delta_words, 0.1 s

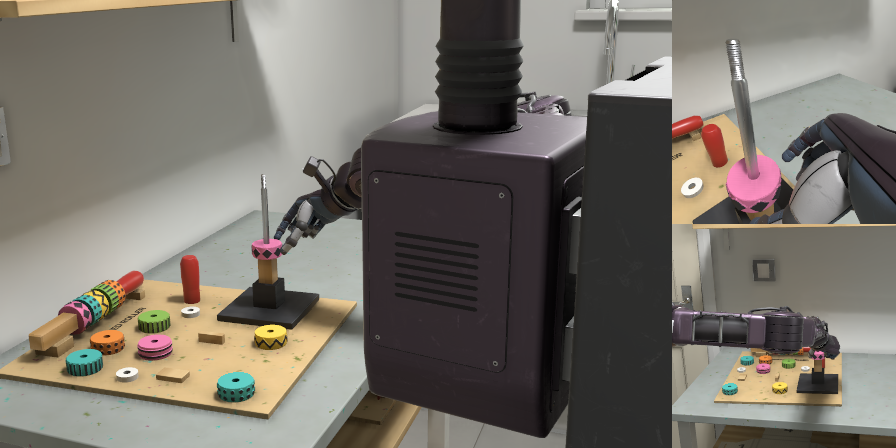R -95 413 1278, -63 77 -14, -22 0 98, 38, tips 13 5 105, 13 73 105, 5 37 61, -8 34 54, -18 32 48. Base. Camera 541, -1 29 96, 100 2 0

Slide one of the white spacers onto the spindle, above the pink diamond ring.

R right 38 up 12 near 8 ccw 1 close 7t500504500i500494500m500500502r500500502l500500502 B500500500
